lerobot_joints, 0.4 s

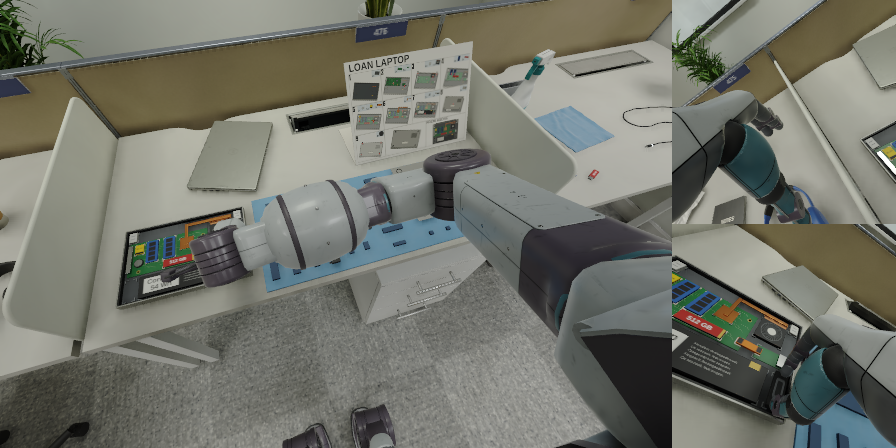R joints 79 19 -93 115 18 -94 99, 543 132 795, 0 5 -100, 100 -6 0, 19, tips 21 31 153, 23 83 155, 9 56 79. L joints 34 50 18 106 52 -88 2, 641 580 1021, 0 0 -100, -100 0 0, 119, tips 21 13 152, 30 -130 154, 6 -130 154. Torso joints 485. Base. Head -17 58. Camera 179 -20 1434, 51 -15 -85, -29 -96 0
{"right_j1.pos": 78.8, "right_j2.pos": 19.4, "right_j3.pos": -93.2, "right_j4.pos": 114.6, "right_j5.pos": 18.4, "right_j6.pos": -93.7, "right_j7.pos": 99.3, "right_grip.pos": 16, "right_thumb_x.pos": 21.1, "right_thumb_y.pos": 30.6, "right_thumb_z.pos": 153.1, "right_index_x.pos": 23.1, "right_index_y.pos": 83.5, "right_index_z.pos": 154.6, "right_middle_x.pos": 8.7, "right_middle_y.pos": 55.8, "right_middle_z.pos": 79.0, "left_j1.pos": 34.0, "left_j2.pos": 50.2, "left_j3.pos": 17.5, "left_j4.pos": 106.3, "left_j5.pos": 52.3, "left_j6.pos": -88.3, "left_j7.pos": 1.7, "left_grip.pos": 100, "left_thumb_x.pos": 21.4, "left_thumb_y.pos": 13.5, "left_thumb_z.pos": 151.9, "left_index_x.pos": 29.9, "left_index_y.pos": -129.6, "left_index_z.pos": 153.6, "left_middle_x.pos": 5.8, "left_middle_y.pos": -130.1, "left_middle_z.pos": 154.5, "t1.pos": 484.6, "forward.pos": 0.0, "left.pos": 0.0, "turn_left.pos": 0.0, "pan.pos": -16.6, "tilt.pos": 57.8}

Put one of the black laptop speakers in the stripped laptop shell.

{"right_j1.pos": 78.3, "right_j2.pos": 19.3, "right_j3.pos": -93.5, "right_j4.pos": 114.0, "right_j5.pos": 17.8, "right_j6.pos": -93.2, "right_j7.pos": 99.4, "right_grip.pos": 3, "right_thumb_x.pos": 22.3, "right_thumb_y.pos": 43.6, "right_thumb_z.pos": 150.2, "right_index_x.pos": 24.7, "right_index_y.pos": 71.5, "right_index_z.pos": 151.7, "right_middle_x.pos": 8.7, "right_middle_y.pos": 55.0, "right_middle_z.pos": 79.6, "left_j1.pos": 34.0, "left_j2.pos": 50.2, "left_j3.pos": 17.5, "left_j4.pos": 106.3, "left_j5.pos": 52.3, "left_j6.pos": -88.3, "left_j7.pos": 1.7, "left_grip.pos": 100, "left_thumb_x.pos": 21.4, "left_thumb_y.pos": 13.5, "left_thumb_z.pos": 151.9, "left_index_x.pos": 29.9, "left_index_y.pos": -129.6, "left_index_z.pos": 153.6, "left_middle_x.pos": 5.8, "left_middle_y.pos": -130.1, "left_middle_z.pos": 154.5, "t1.pos": 484.6, "forward.pos": 0.0, "left.pos": 0.0, "turn_left.pos": 0.0, "pan.pos": -16.6, "tilt.pos": 57.8}
